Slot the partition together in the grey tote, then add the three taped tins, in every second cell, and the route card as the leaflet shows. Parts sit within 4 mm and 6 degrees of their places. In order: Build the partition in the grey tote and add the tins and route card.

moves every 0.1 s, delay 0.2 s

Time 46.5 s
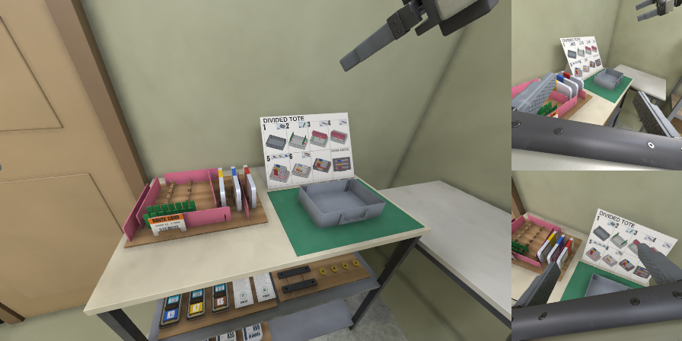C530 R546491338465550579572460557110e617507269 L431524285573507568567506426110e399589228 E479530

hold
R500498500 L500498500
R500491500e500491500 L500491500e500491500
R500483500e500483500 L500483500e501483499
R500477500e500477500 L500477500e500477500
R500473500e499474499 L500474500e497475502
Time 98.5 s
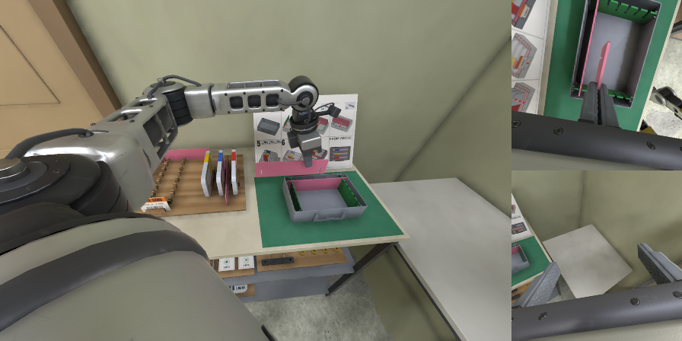C543 R619486239554550567584460462110e591502144 L543586350527596502509499400002e456537342 E542543

L543517506
L530517504
L516515503
L506509502
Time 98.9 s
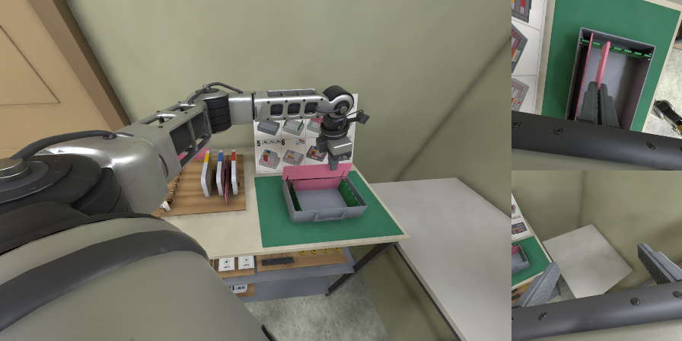C543 R619486239554550567584460462110e591502144 L564592352527596502509499400002e478540340 E542543

L501503501
hold
hold
L499507501
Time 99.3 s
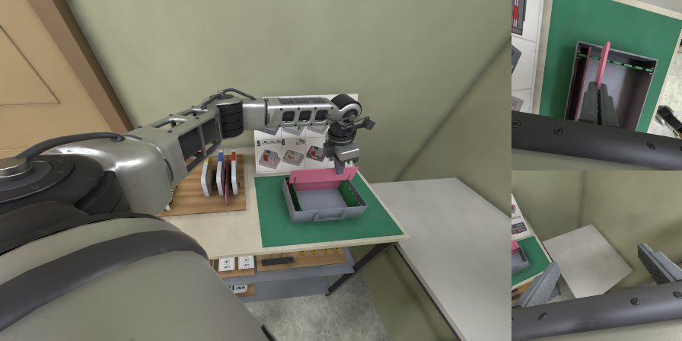C543 R619486239554550567584460462110e591502144 L568596352527596502509500400002e482541338 E542543

L499513501
L499517500
L500517500
L500515500
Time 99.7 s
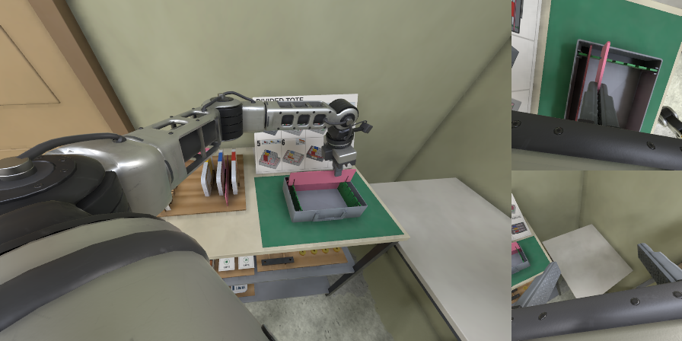C543 R619486239554550568584460462110e591502144 L568600353528596502508500400002e482543338 E542543

L500512500
L500510500
L500510500
L500513500
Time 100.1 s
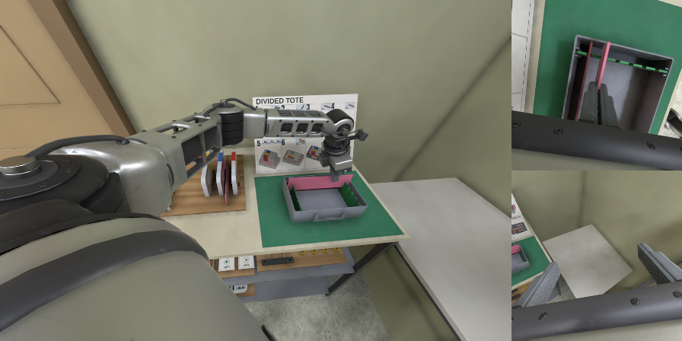C543 R619486239554550568584460462110e591502144 L568606353527596502509500400002e482546338 E542543

L500515500
L500514500
L500510500
hold
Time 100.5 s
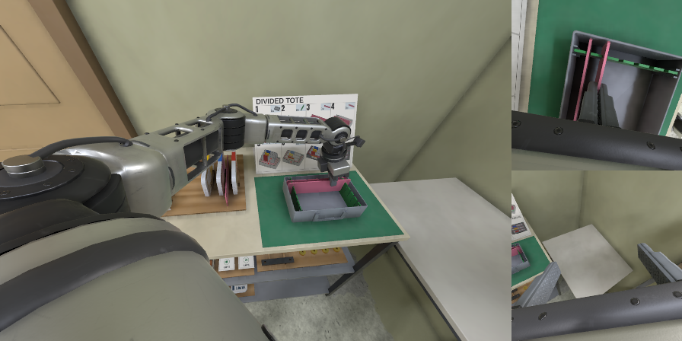C543 R619486239554550568584460462110e591502144 L568611353527596502509500400002e483548337 E542543

hold
L500500500
hold
L500500500500500500511
hold
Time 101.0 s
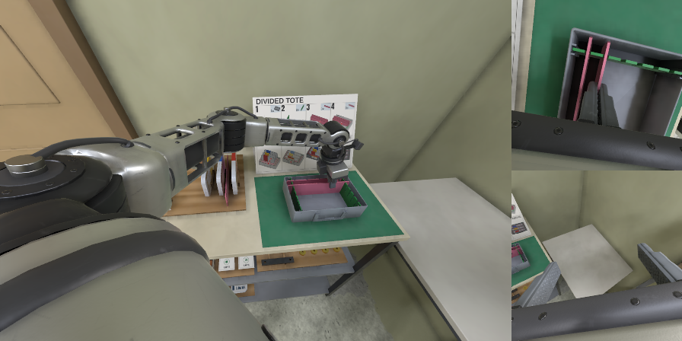C543 R619486239554550568584460462110e591502144 L568613353527596502509500400002e483549336 E542543

hold
hold
L500489500
L500478500
L498470501500499500500
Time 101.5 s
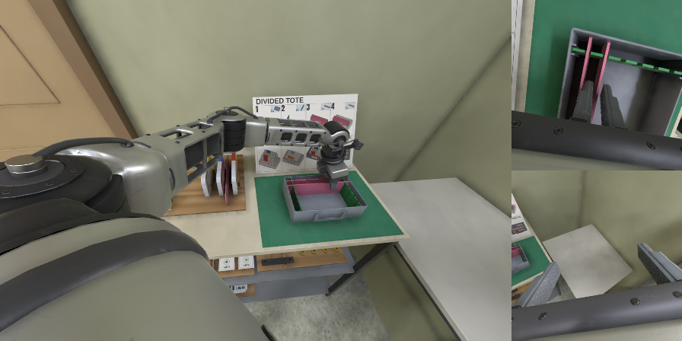C543 R619486239554550568584460462110e591502144 L568613353527596502509500400013e483549336 E542543

L495469501
L488472502500497500500
L479476503500494500497
L466480505500491499500
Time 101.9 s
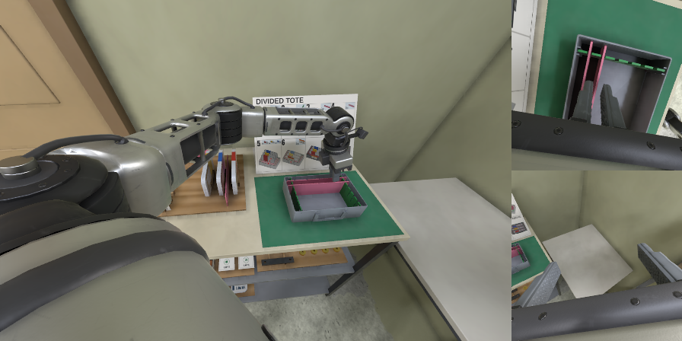C543 R619486239554550568584460462110e591502144 L567602353528596502509500400013e481544338 E542543

L456482507500489499500
L449486508500487499500
L446489508500486499500
L444492509500486499500
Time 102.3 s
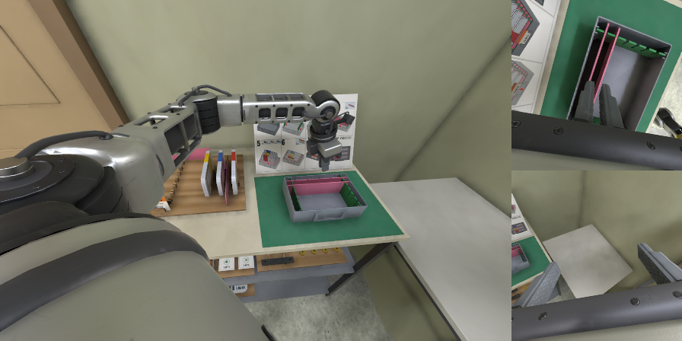C543 R619486239554550568584460462110e591502144 L553593355528596506522500402010e466540342 E542543

L444494509500486499500
L444496509500485499500
L444497509500485499500
L444497509500486499500
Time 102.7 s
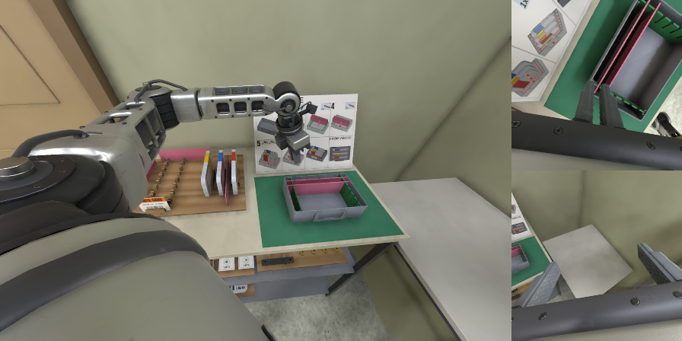C543 R619486239554550568584460462110e591502144 L530589359528595513542500409010e443538340 E542543

L443498508500486500500
L443500508501486500500
L444500509501486499500
L444501509501486499500
